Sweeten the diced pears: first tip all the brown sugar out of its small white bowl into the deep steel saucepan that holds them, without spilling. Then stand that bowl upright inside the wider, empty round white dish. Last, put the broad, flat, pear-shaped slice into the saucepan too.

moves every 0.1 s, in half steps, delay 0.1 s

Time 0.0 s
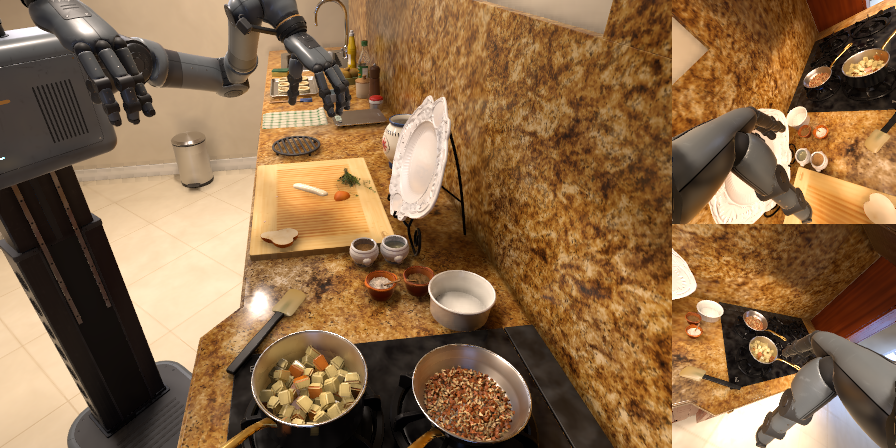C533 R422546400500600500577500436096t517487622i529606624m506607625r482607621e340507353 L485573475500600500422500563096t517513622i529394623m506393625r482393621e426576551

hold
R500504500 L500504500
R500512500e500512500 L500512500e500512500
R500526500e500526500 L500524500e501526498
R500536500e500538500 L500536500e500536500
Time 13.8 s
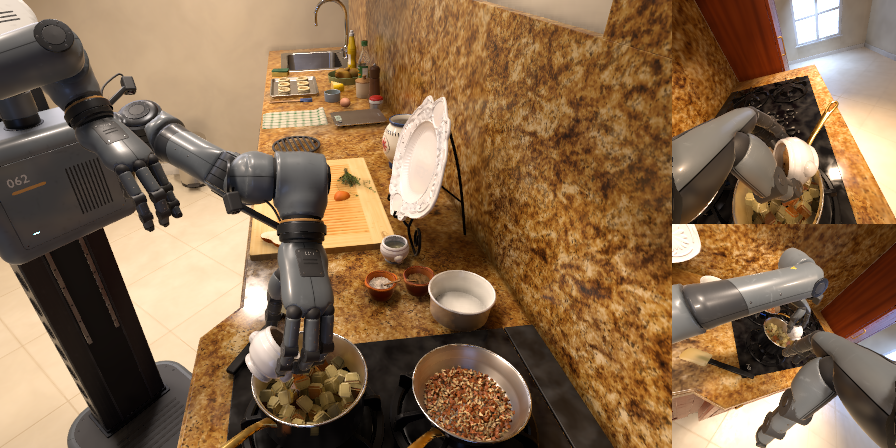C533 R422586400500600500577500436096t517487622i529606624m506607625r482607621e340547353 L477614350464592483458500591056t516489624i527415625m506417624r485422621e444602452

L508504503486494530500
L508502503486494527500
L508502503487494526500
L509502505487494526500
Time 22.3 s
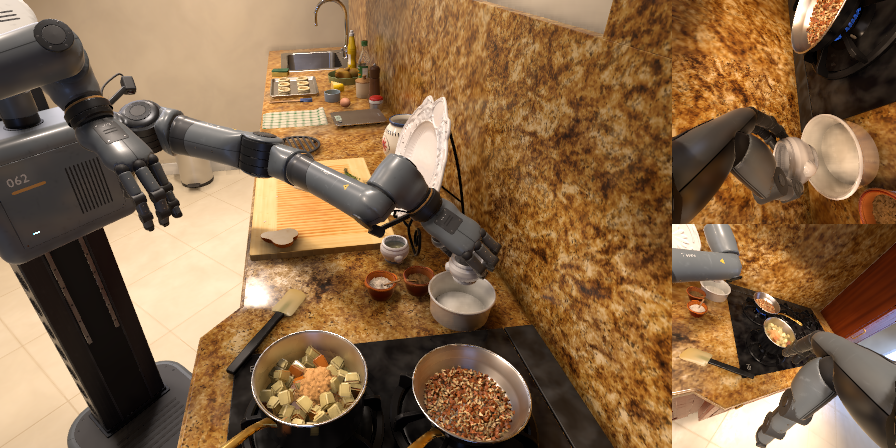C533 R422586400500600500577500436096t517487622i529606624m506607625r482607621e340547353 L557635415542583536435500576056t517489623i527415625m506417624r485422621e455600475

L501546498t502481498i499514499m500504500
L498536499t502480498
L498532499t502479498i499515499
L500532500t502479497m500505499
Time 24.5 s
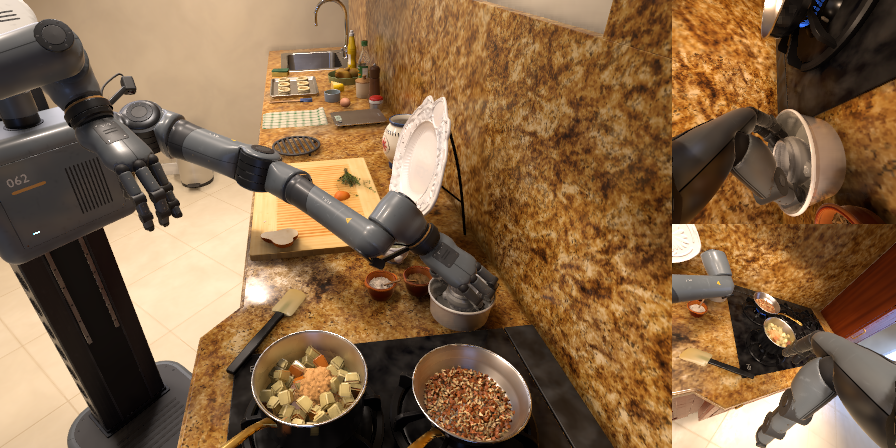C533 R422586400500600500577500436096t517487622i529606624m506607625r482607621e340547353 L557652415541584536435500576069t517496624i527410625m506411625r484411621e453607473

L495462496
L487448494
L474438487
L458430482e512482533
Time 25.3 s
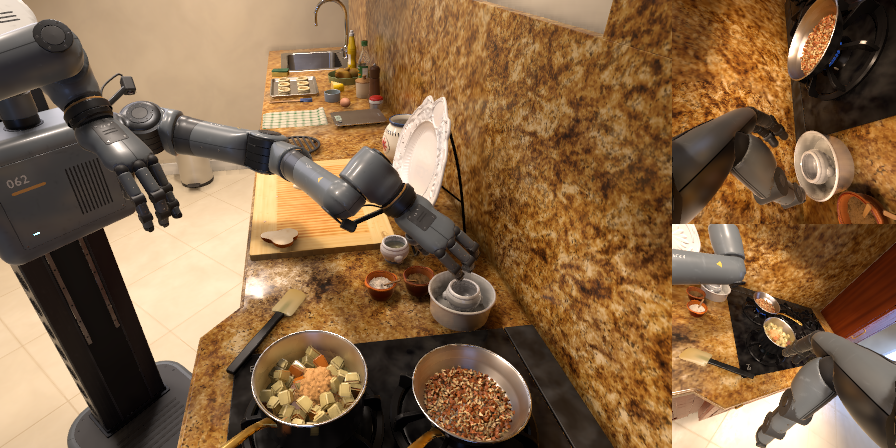C533 R422586400500600500577500436096t517487622i529606624m506607625r482607621e340547353 L542627411542585532439501579069t517496624i527411625m506411625r484411621e457602485

L431460555494532513500m500497500
L432482561494532513500t500504500i500496500m500496500r500496500
L430502559493534515500t500503500r500497500
L431516558495534516500t500505500i501494500m500494500r500495500e477494597
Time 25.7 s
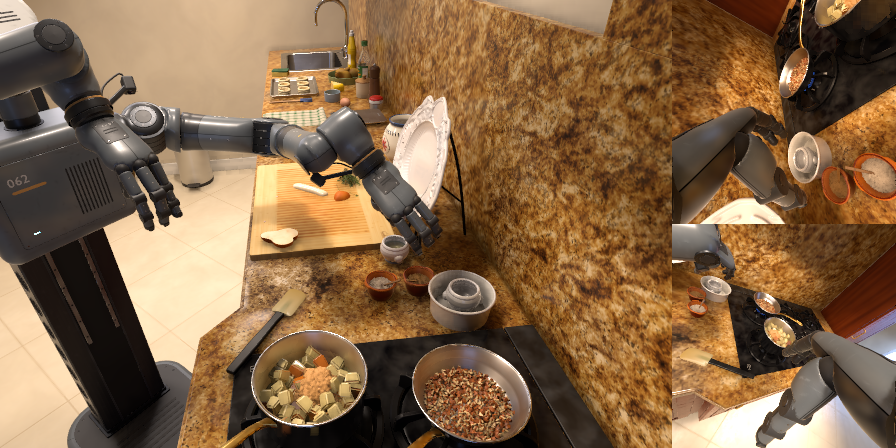C533 R422586400500600500577500436096t517487622i529606624m506607625r482607621e340547353 L527619423541589518459500591078t516501624i528406625m506406625r483405621e456602507

L431520558498534516500t500503500i500497500m500497500r500497500e472488590
L431522558498534516500t500506500i500495500m500494500r499494500e466482588
L433524559496534518500e464484578
L433524559498532519500r500497500e461480571
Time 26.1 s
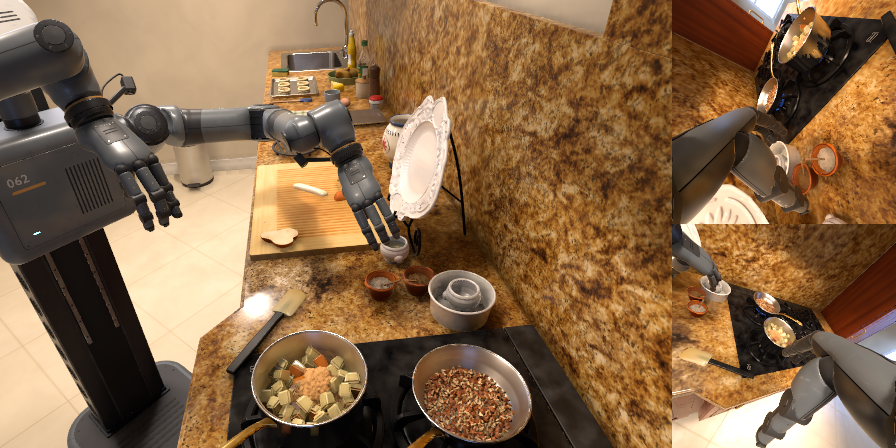C533 R422586400500600500577500436096t517487622i529606624m506607625r482607621e340547353 L511624435535594506484500599090t516507623i528400625m506400625r483400621e450600528

L431524558501534518500e462480561
L433522556502534517500e462482554
L433522556500534516500
L433524556502534517500
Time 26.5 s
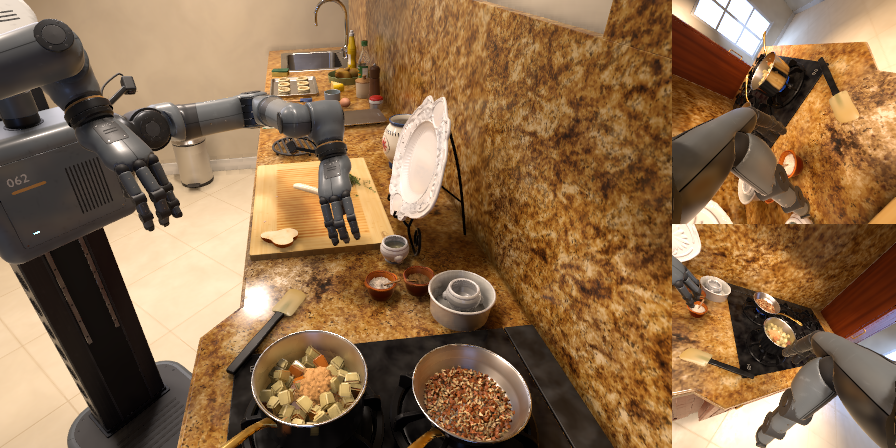C533 R422586400500600500577500436096t517487622i529606624m506607625r482607621e340547353 L496629447525597498510500600093t516509623i529399625m506398625r482398621e441596542

L434522558504534518500
L433524556505534517500
L434524555506534515500
L434522555506532515500
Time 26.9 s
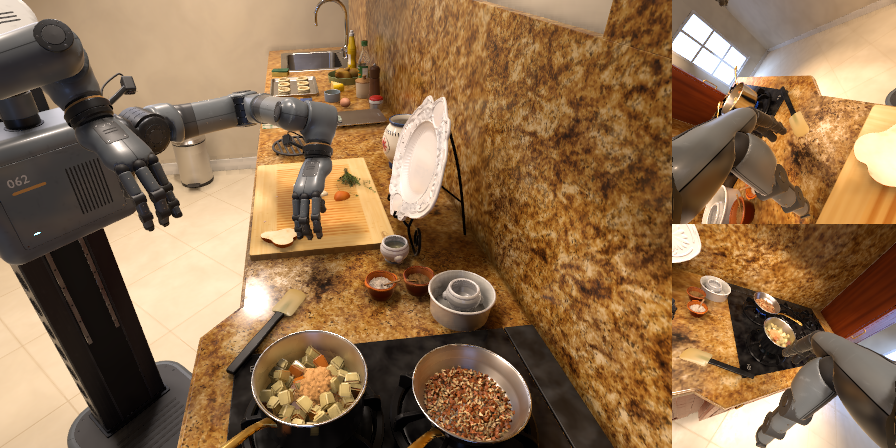C533 R422586400500600500577500436096t517487622i529606624m506607625r482607621e340547353 L481633459513599496535500594093t516509623i529399625m506398625r482398621e433597551

L437522554506532515500
L442520548507528513500
L452516541507524511500
L465512528505518509500
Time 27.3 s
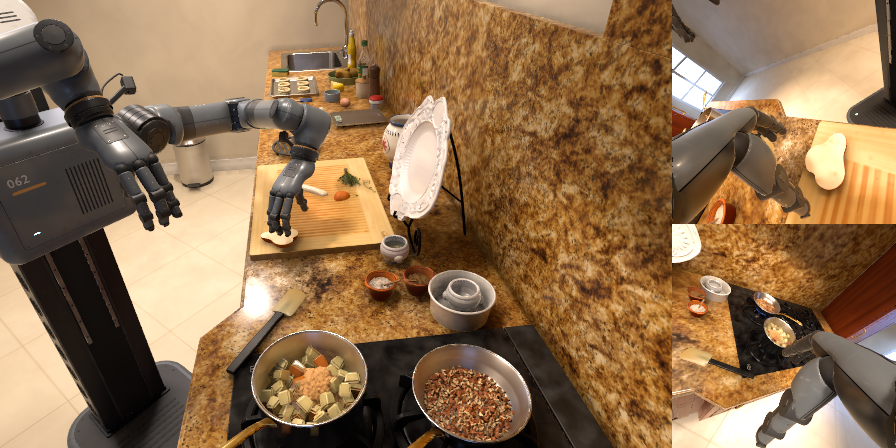C533 R422586400500600500577500436096t517487622i529606624m506607625r482607621e340547353 L467638470504600498555499584093t516509623i529399625m506398625r482398621e427603555

L477508520505512507500
L489506511502506504500
hold
L500500500
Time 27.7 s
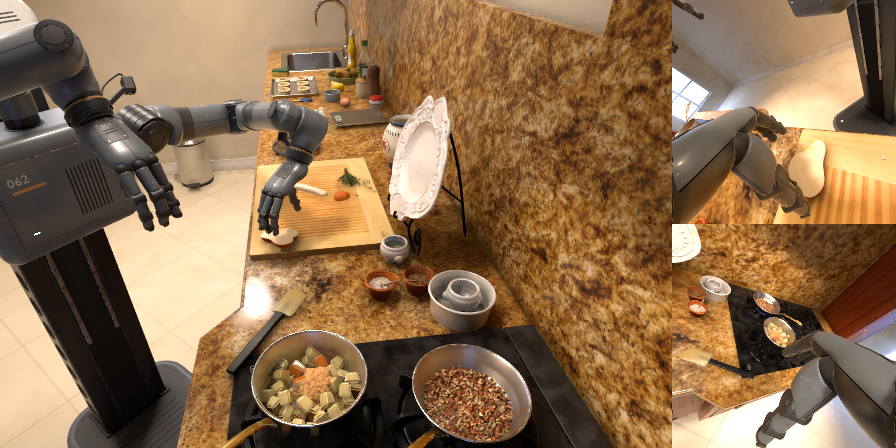C533 R422586400500600500577500436096t517487622i529606624m506607625r482607621e340547353 L462639474500600500561500579093t516509623i529399625m506398625r482398621e424605557

hold
L500502500t501499500
L500514500
L502528501m500501500r500501500e495502503
L502540501e496500502
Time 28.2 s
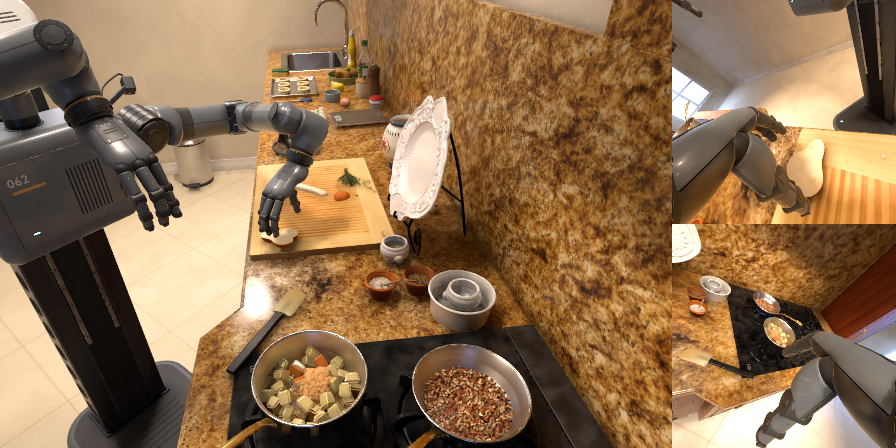C533 R422586400500600500577500436096t517487622i529606624m506607625r482607621e340547353 L462641474500600500561500579092t517507623i529399625m506398625r482398621e424606557

L502544501
L502538501
L500526500500502500500
L500512500
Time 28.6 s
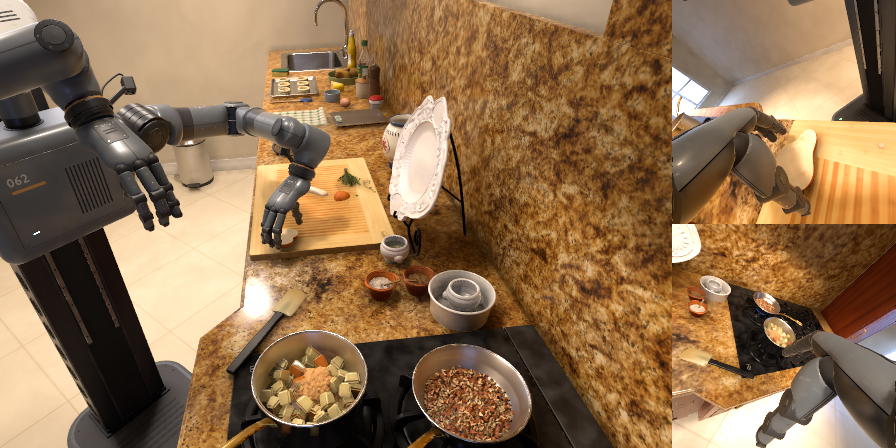C533 R422586400500600500577500436096t517487622i529606624m506607625r482607621e340547353 L463650474500600500561500579092t517507623i529399625m506399625r483399621e423606557

hold
L500500500
hold
L500502500t500496500i500503500m500503500r500503500
L498512499t500495500i500505500m500505500r500505500
L498522499
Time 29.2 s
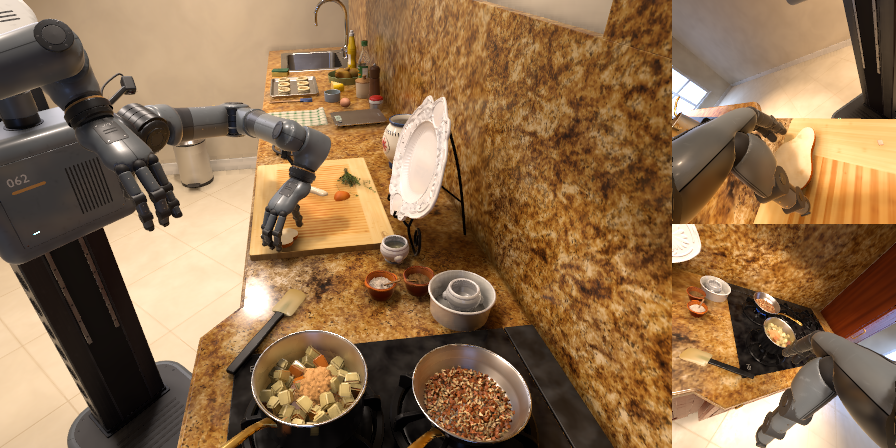C533 R422586400500600500577500436096t517487622i529606624m506607625r482607621e340547353 L463651474500600500562500579090t517507623i528400625m506400625r483400621e423607557

L498516499t500496501m500501500
L500506500t499499500i500501500m500501500r500501500
hold
Lt500498500i500502500m500503500r500503500
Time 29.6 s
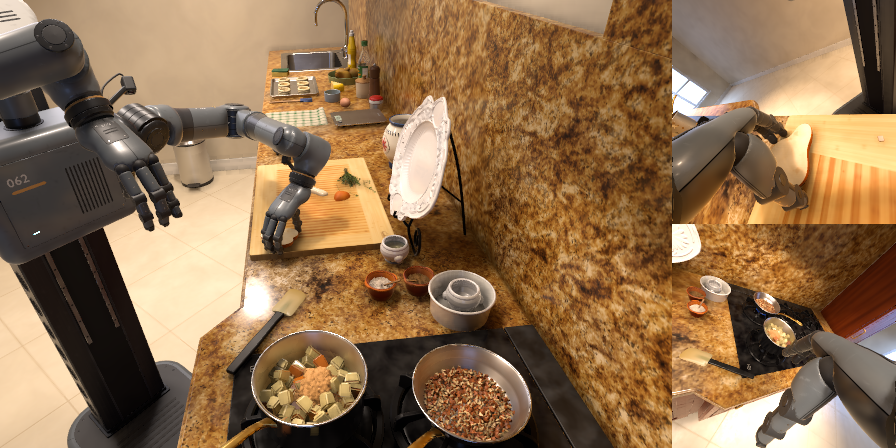C533 R422586400500600500577500436096t517487622i529606624m506607625r482607621e340547353 L463654474500600500562500579081t517501624i528404625m506403625r483404621e423608557

Lt500495500i500505500m500505500r500505500
Lt500495500m500505500r500505500
Lt500495500i500505500m500505500r500505500
Lt500495500i500505500m500505500r500505500
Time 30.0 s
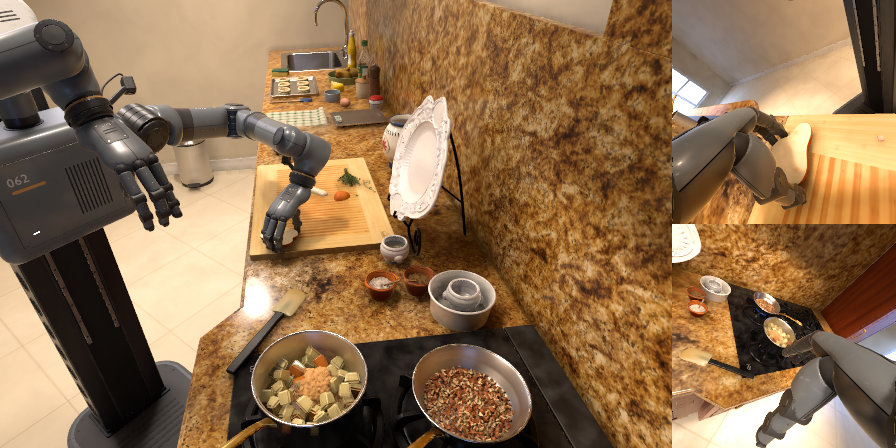C533 R422586400500600500577500436096t517487622i529606624m506607625r482607621e340547353 L463654474500600500562500579071t517497624i528409625m506409625r483409621e423608557

Lt500495500i500505500m500505500r500505500
Lt500501500i500499500m500505500r500505500
Lt500499500i500501500m500501500r500505500
Lt500494500i500503500
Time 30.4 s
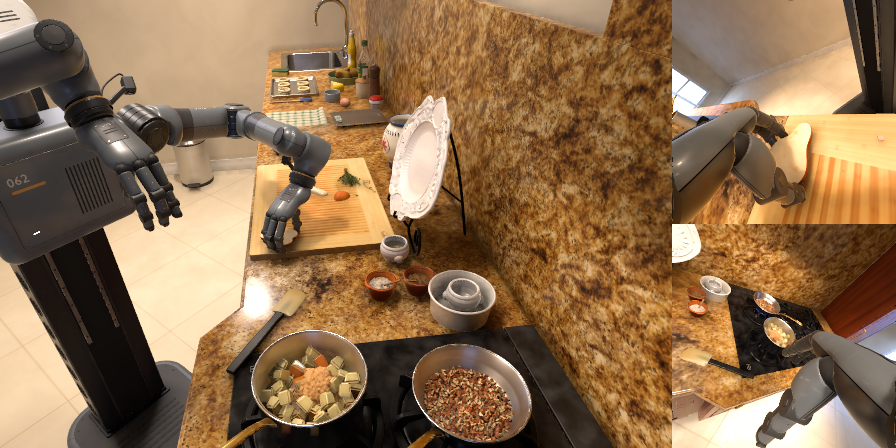C533 R422586400500600500577500436096t517487622i529606624m506607625r482607621e340547353 L463654474500600500562500579067t517496623i527411625m506413625r484415621e423608557

Lt500491500i500505500
Li500504500m500501500
Li500505500m500503500r500501500
Lt501493500
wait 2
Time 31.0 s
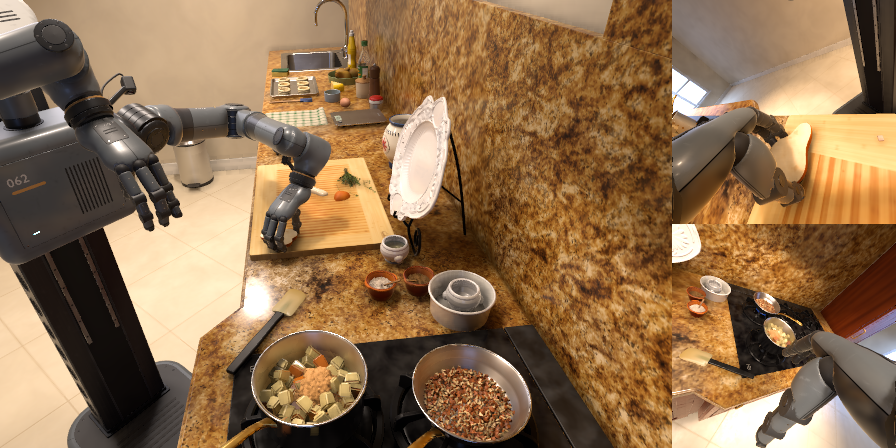C533 R422586400500600500577500436096t517487622i529606624m506607625r482607621e340547353 L463654474500600500562500579064t516493623i527412625m506413625r484418621e423608557

L499478502
L498454499
L500430497t501493500i500506500m500504499r500502500
L500412490e517472495
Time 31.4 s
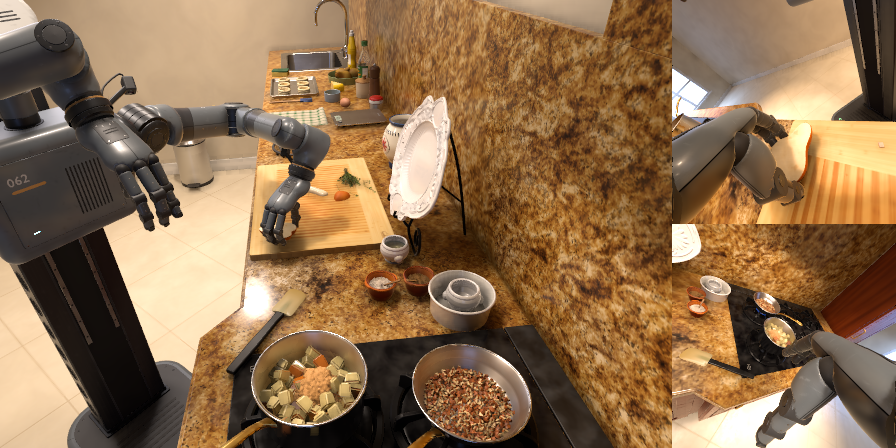C533 R422586400500600500577500436096t517487622i529606624m506607625r482607621e340547353 L463648474500600500562500579062t516492623i527413625m506414625r484418621e423607557

L504408470500496500500e531462484
L509416446500492500500e542452472
L514438422500488500500e551438461
L516460406500486500500e556442455
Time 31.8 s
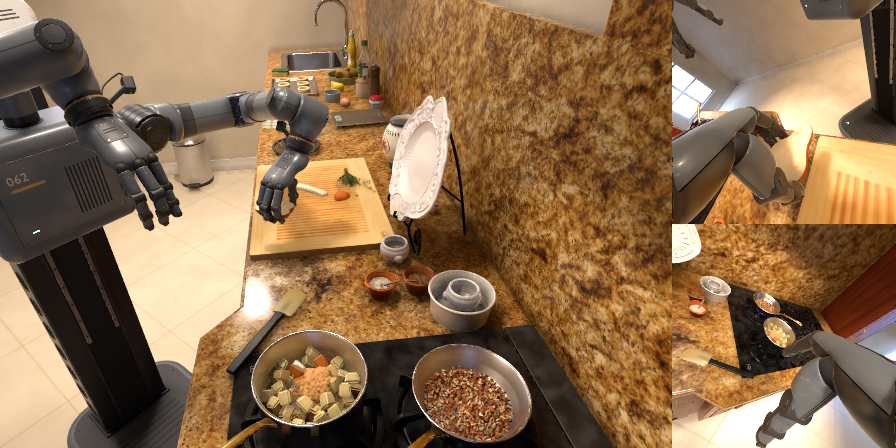C533 R422586400500600500577500436096t517487622i529606624m506607625r482607621e340546353 L464629465500600500559500581061t517492623i527414625m506415624r484420621e430599553

L518472402500484500500e556484442
L520474401498484499500e557530431
L518478397497486500500e556536422
L517482394498486499500
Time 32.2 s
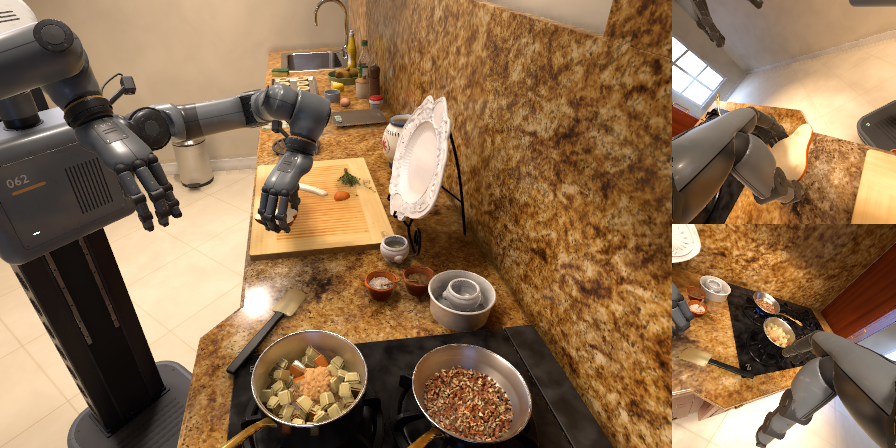C533 R422586400500600500577500436096t517487622i529606624m506607625r482607621e340547353 L468622444500600501549499587060t517492623i527415625m506416624r484420621e442595541

L517482391498484499500t501492500m500502500r500501500
L516482390498484499500
L516484393497484498500
L516486393497484498500
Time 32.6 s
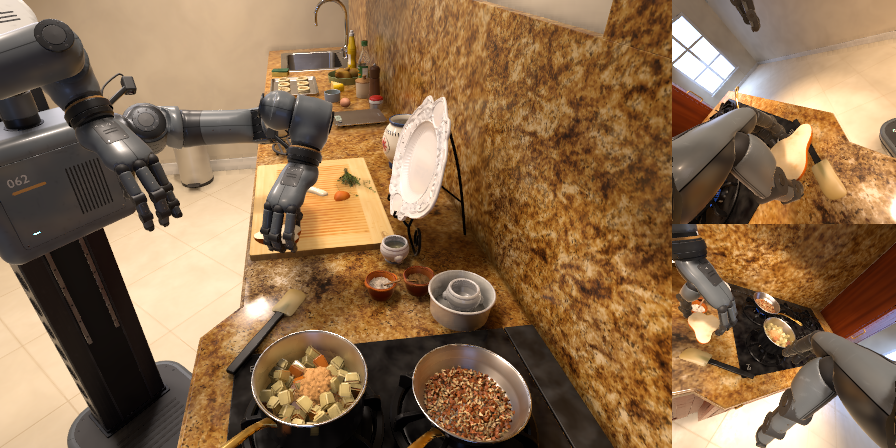C533 R422586400500600500577500436096t517487622i529606624m506607625r482607621e340547353 L472618420499600501539499592059t517490624i527415625m506416624r485421621e453599521

L517486391498486499500
L517488391498486499500
L517490391497484498500
L517492391498484496500
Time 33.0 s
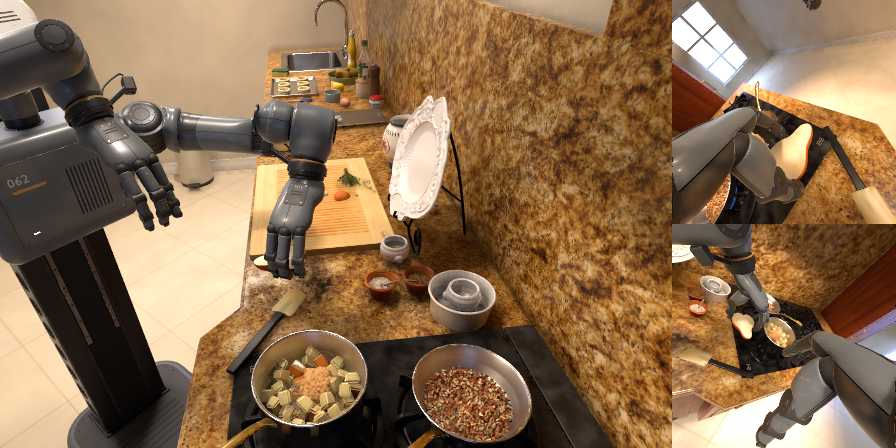C533 R422586400500600500577500436096t517487622i529606624m506607625r482607621e340547353 L476615397499600501528500596058t517490624i527415625m506416624r485421621e458599499

L516492393500484497500
L514494392498484499500
L517494391497486498500t500495500i500505500m500503500
L517496391497486498500
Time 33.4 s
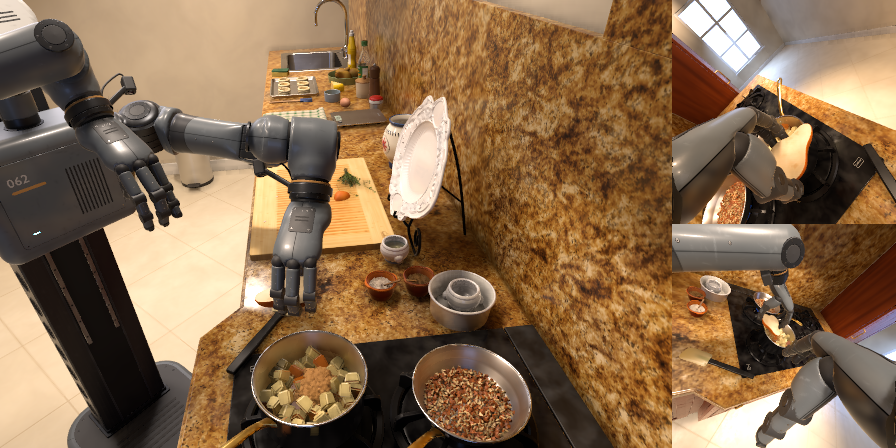C533 R422586400500600500577500436096t517487622i529606624m506607625r482607621e340547353 L480614374499600501517499599057t517489624i527415625m506416624r485421621e456595477

L514512404498486496500
L511534425500490497500
L506556457498494499500
L504570482e495526496
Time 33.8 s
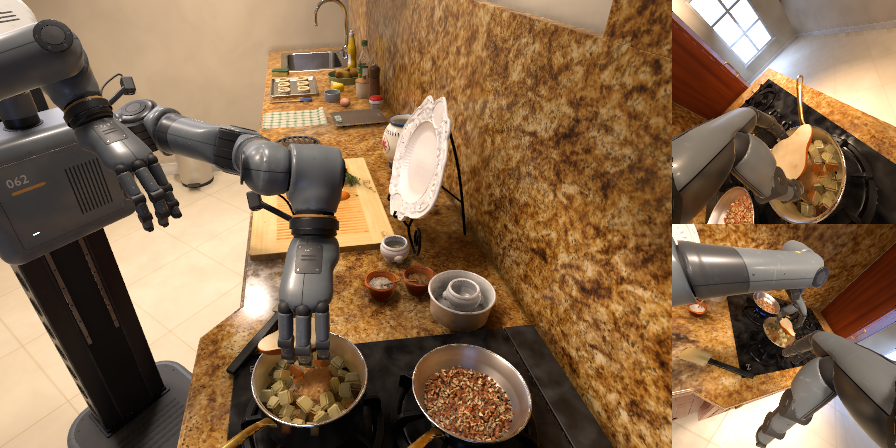C533 R422586400500600500577500436096t517487622i529606624m506607625r482607621e340547353 L483618355499600501508499600057t517490624i527416625m506417624r485421621e448589456

L502566497
L502552501
L498540499
L497532498
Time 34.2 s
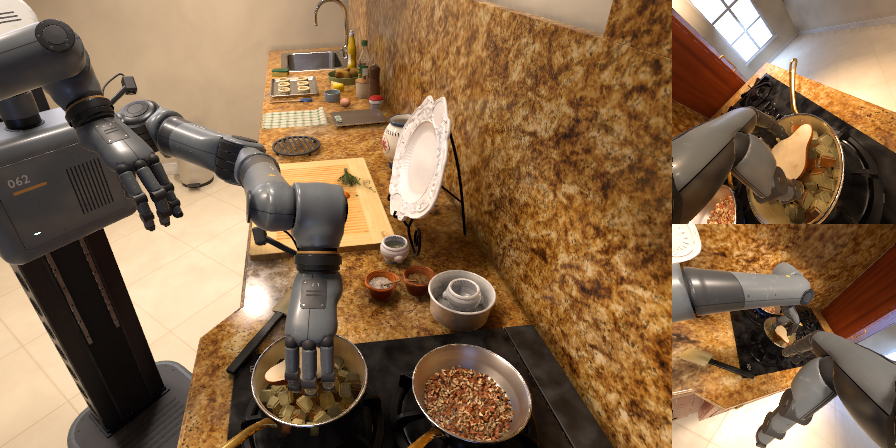C533 R422586400500600500577500436096t517487622i529606624m506607625r482607621e340547353 L484631355499600500507500600057t517490624i527416625m506417624r485421621e447594456

L497516498
L499506502
hold
hold
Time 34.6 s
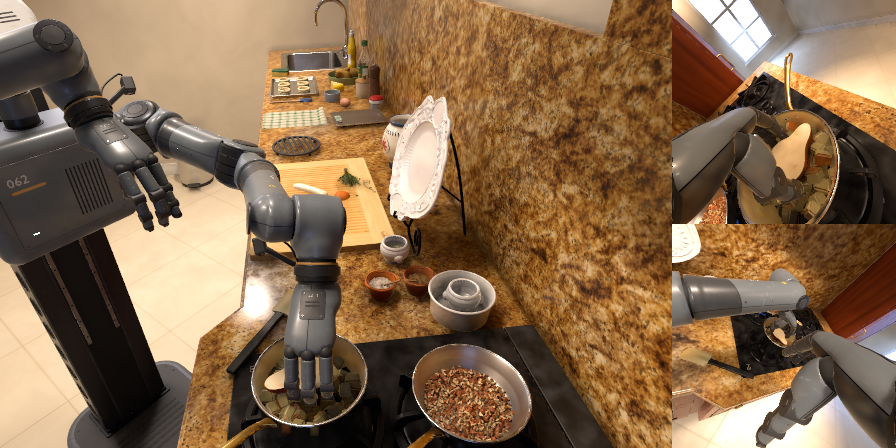C533 R422586400500600500577500436096t517487622i529606624m506607625r482607621e340547353 L484634354500600500508500600057t517490624i527416625m506417624r485421621e447596456

hold
hold
hold
hold
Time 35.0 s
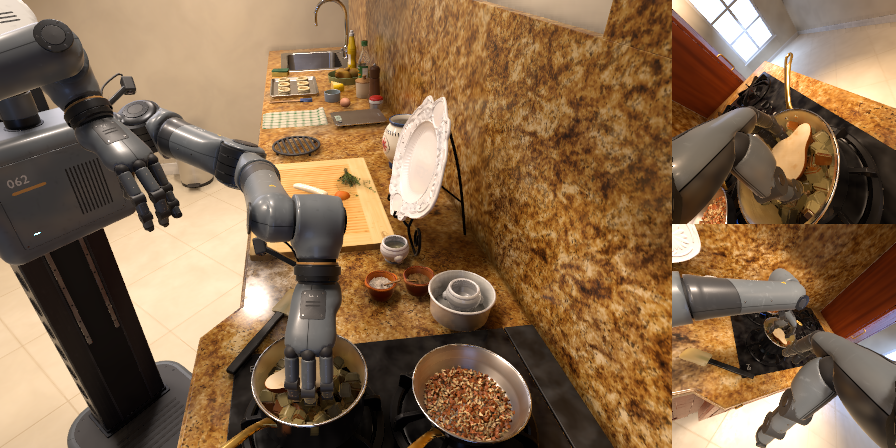C533 R422586400500600500577500436096t517487622i529606624m506607625r482607621e340547353 L484634354500600500508500600057t517490624i527416625m506417624r485421621e447597456

hold
L500500500501500498500
hold
hold
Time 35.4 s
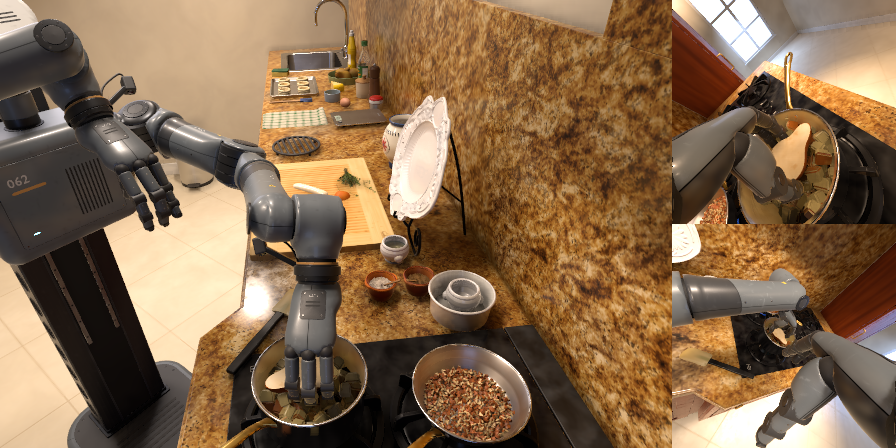C533 R422586400500600500577500436096t517487622i529606623m506607625r482607621e340547353 L484634354500600500508500600057t517490624i527416625m506417624r485421621e447596456

hold
hold
hold
hold
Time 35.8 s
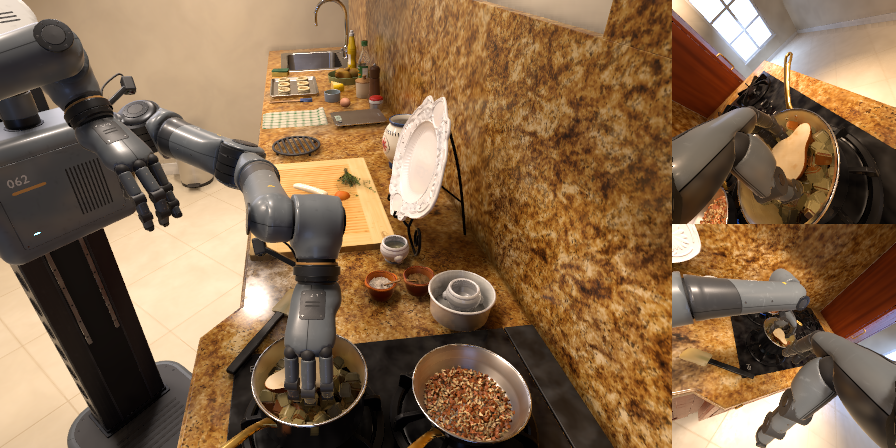C533 R422586400500600500577500436096t517487622i529606624m506607625r482607621e340547353 L484634354500600500508500600057t517490624i527416625m506417624r485421621e447596456

hold
hold
hold
Lt500497500i500502500m500501500
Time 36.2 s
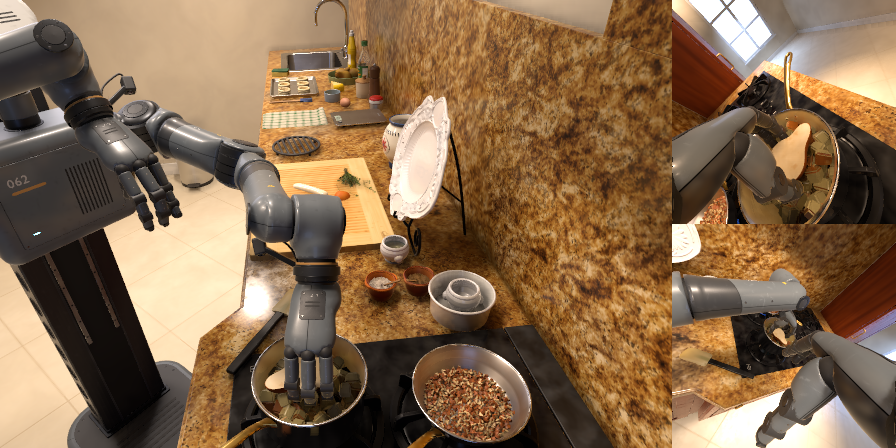C533 R422586400500600500577500436096t517487622i529606624m506607625r482607621e340547353 L484634354500600500508500600057t517490624i527416625m506417624r485421621e447596456

Lt500501500i500501500m500501500
Li500499500m500499500r500499500
Lt500502500i500498500m500498500r500498500
Lt500502500i500497500m500497500r500497500
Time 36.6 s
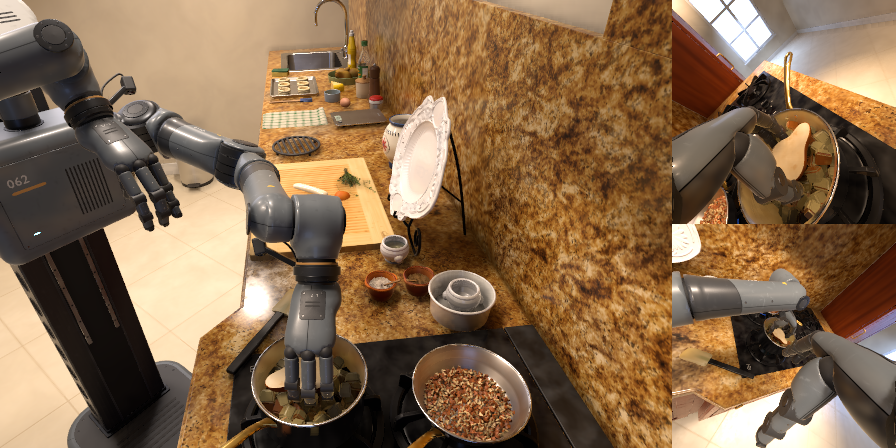C533 R422586400500600500577500436096t517487622i529606624m506607625r482607621e340547353 L484634354500600500508500600059t516491624i527415625m506416624r484420621e447596456

Lt500503500i500497500m500497500r500496500
Lt500506500i501494500m500493500r499489500
hold
Li500497500
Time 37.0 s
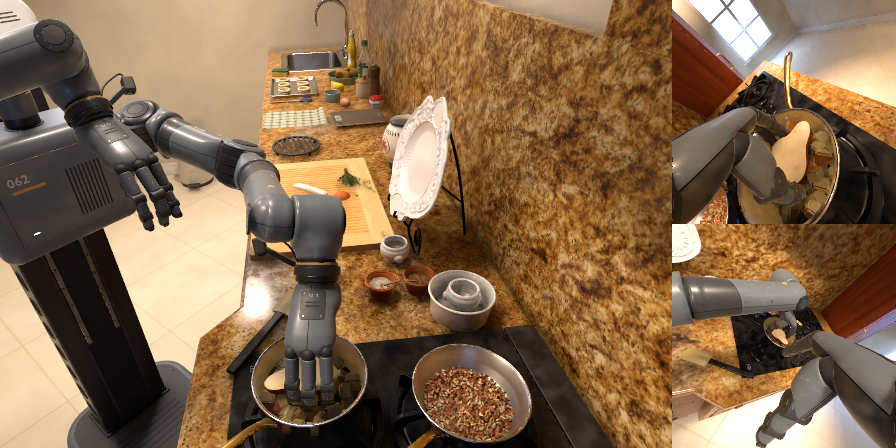C533 R422586400500600500577500436096t517487622i529606624m506607625r482607621e340547353 L484634354500600500508500600069t516496624i528410625m506411624r484412621e447596456

hold
L500490500
L500474500
L499452502
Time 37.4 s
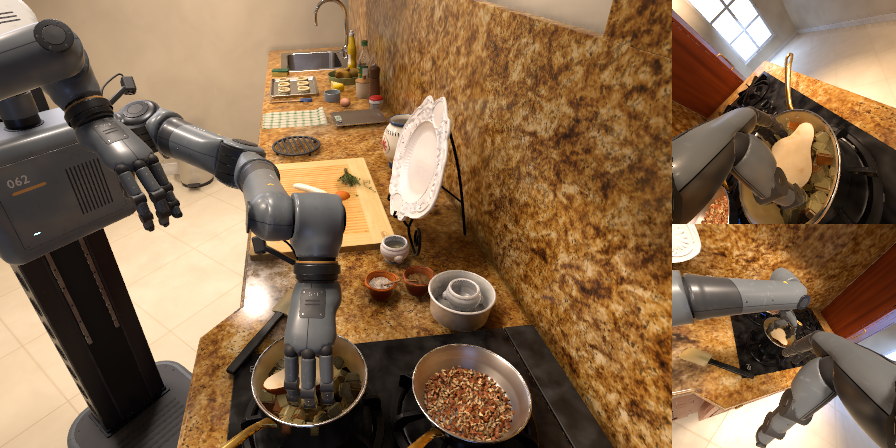C533 R422586400500600500577500436096t517487622i529606624m506607625r482607621e340547353 L484632354500600500508500600073t516498624i528408625m506408624r483408621e447596456

L499432502
L495420509
L493414522
L489420540
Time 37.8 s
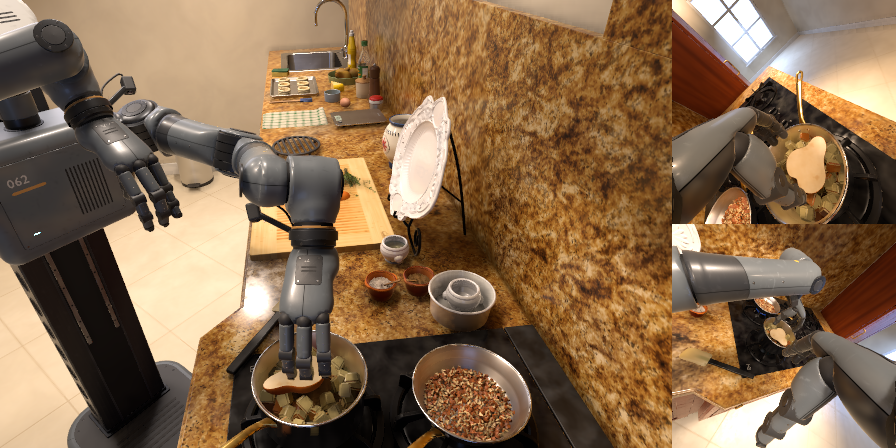C533 R422586400500600500577500436096t517487622i529606624m506607625r482607621e340547353 L483617355500600500508500600073t516498624i528408625m506408624r483408621e448590456

L485432557
L485448564e532496566
L487458558
L490470545
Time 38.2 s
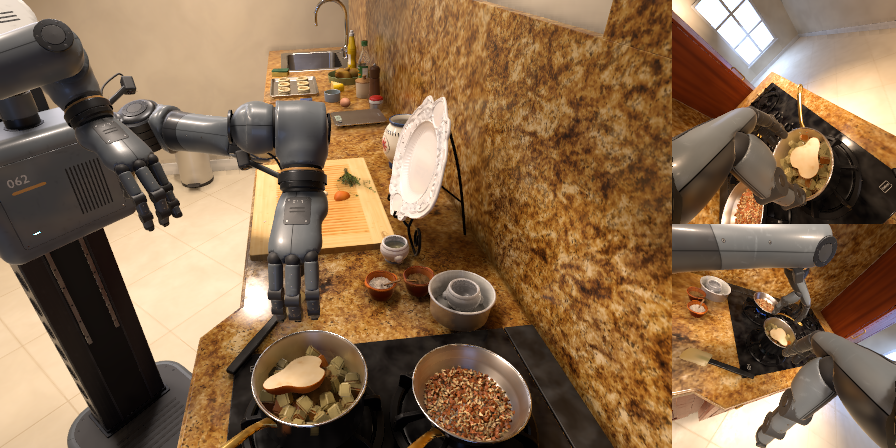C533 R422586400500600500577500436096t517487622i529606624m506607625r482607621e340547353 L480603368501600500507500600073t516498624i528408625m506408624r483408621e453587467

L491480531
L494490518
L498494509
L500498503
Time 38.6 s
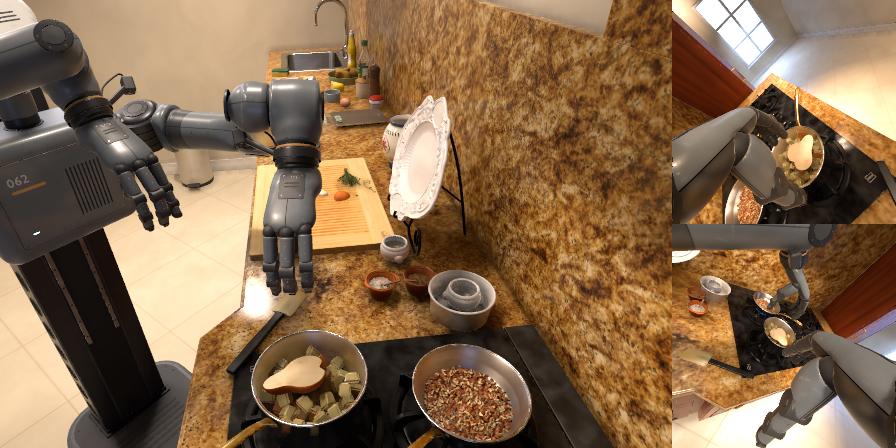C533 R422586400500600500577500436096t517487622i529606624m506607625r482607621e340547353 L479599374501600500507500600073t516498624i528408625m506408624r483408621e456587474

hold
hold
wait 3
L500500500
hold
